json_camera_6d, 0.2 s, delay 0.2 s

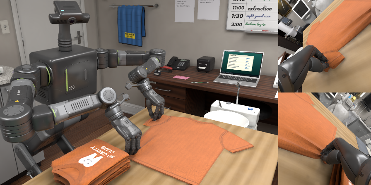R -25 218 949, 3 94 34, 82 17 -54, 0, tips 15 39 125, 22 51 126, 4 51 125, -12 47 122, -28 49 109. L 74 122 1209, 2 94 34, -82 -18 54, 0, tips 15 -38 125, 21 -51 126, 4 -50 125, -12 -47 122, -27 -49 109. Base. Camera 543, -2 -94 -34
{"right": {"position": [-0.025, 0.218, 0.949], "rotation": [0.566, -0.295, 0.770, 0.824, 0.174, -0.540], "gripper": 0.000, "thumb": [0.015, 0.039, 0.125], "index": [0.022, 0.051, 0.126], "middle": [0.004, 0.051, 0.125], "ring": [-0.012, 0.047, 0.122], "little": [-0.028, 0.049, 0.109]}, "left": {"position": [0.074, 0.122, 1.209], "rotation": [-0.572, 0.287, -0.768, -0.820, -0.177, 0.544], "gripper": 0.000, "thumb": [0.015, -0.038, 0.125], "index": [0.021, -0.051, 0.126], "middle": [0.004, -0.050, 0.125], "ring": [-0.012, -0.047, 0.122], "little": [-0.027, -0.049, 0.109]}, "base": [0.000, 0.000, 0.000]}

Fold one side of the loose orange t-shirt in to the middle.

{"right": {"position": [-0.024, 0.217, 0.948], "rotation": [0.567, -0.288, 0.772, 0.824, 0.201, -0.531], "gripper": 0.000, "thumb": [0.020, 0.078, 0.105], "index": [0.018, 0.029, 0.115], "middle": [0.005, 0.040, 0.120], "ring": [-0.012, 0.047, 0.122], "little": [-0.028, 0.049, 0.109]}, "left": {"position": [0.077, 0.116, 1.205], "rotation": [-0.572, 0.290, -0.767, -0.820, -0.201, 0.535], "gripper": 0.000, "thumb": [0.020, -0.077, 0.104], "index": [0.019, -0.028, 0.115], "middle": [0.005, -0.040, 0.120], "ring": [-0.012, -0.046, 0.122], "little": [-0.027, -0.049, 0.109]}, "base": [0.000, 0.000, 0.000]}
